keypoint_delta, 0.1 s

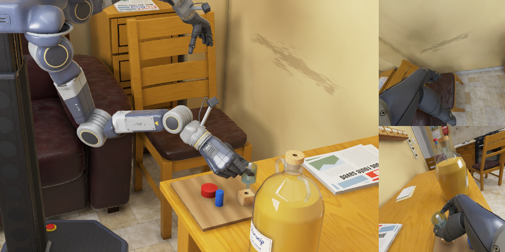R 180 818 1308, 78 59 18, 23 0 -97, 21, tips 15 21 124, 14 72 125, 7 44 67, -9 40 59, -21 40 54. L 55 679 1899, 3 100 -5, -61 -2 -80, 96, tips 15 12 123, 21 -106 124, 4 -106 125, -13 -107 122, -28 -104 102. Base. Camera 950, 1 47 88, 100 -2 0

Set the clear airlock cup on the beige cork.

R501460486504501484497501512t502522495i503479494m500500497r500501498l500501498 L500500500 B500500500
